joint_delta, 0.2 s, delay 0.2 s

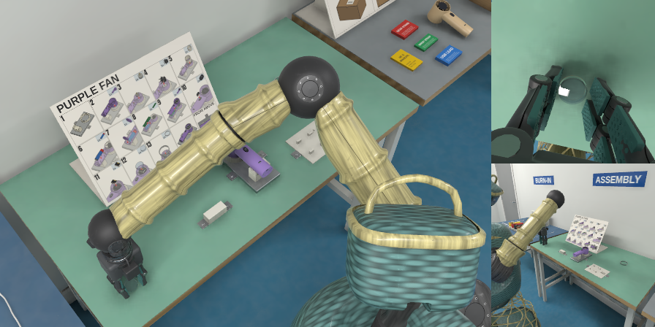R joints 130 -11 67 100 -51 -59 76, 483 334 26, 0 0 -100, 27 -96 0, 36. Torso joints 428. Base. Camera -123 335 1189, 54 -27 -79, -44 -90 0

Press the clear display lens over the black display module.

R500499499500500501500483 B500500500
